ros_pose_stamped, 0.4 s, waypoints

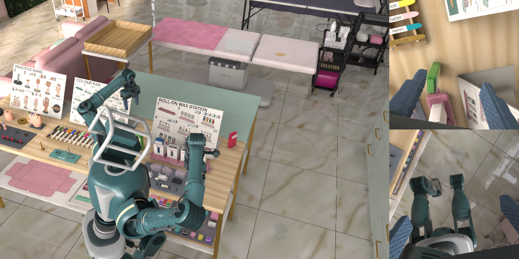R 308 -164 391, 0 0 -100, 0 -100 0, 110. L 268 630 256, 0 0 -100, 93 37 0, 67. Base. Camera -145 -1048 1466, 35 69 -63, 91 -42 4
right_pose: {position: {x: 0.3080, y: -0.1641, z: 0.3913}, orientation: {x: 1.000, y: 0.000, z: 0.001, w: 0.002}}
right_gripper: {position: 0.1100}
left_pose: {position: {x: 0.2676, y: 0.6299, z: 0.2556}, orientation: {x: 0.563, y: 0.826, z: 0.000, w: 0.001}}
left_gripper: {position: 0.0669}
base: {forward: 0.0000, left: 0.0000, turn_left: 0.000}

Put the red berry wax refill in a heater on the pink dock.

right_pose: {position: {x: 0.3106, y: -0.1664, z: 0.3900}, orientation: {x: 1.000, y: 0.000, z: 0.000, w: 0.000}}
left_pose: {position: {x: 0.2702, y: 0.6276, z: 0.2562}, orientation: {x: 0.564, y: 0.826, z: 0.000, w: -0.002}}
base: {forward: 0.0588, left: -0.0529, turn_left: -0.159}
